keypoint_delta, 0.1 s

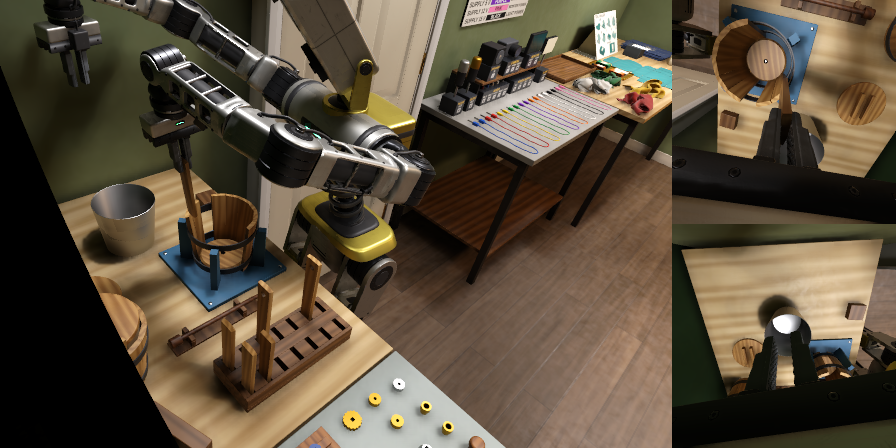R -499 472 993, 0 100 0, 58 0 81, 16. L -237 543 818, 8 99 7, -73 11 -68, 9. Base. Camera 864, 9 62 78, 99 -14 0

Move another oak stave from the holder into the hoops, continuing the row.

R500500500 L489505507508498505500500488
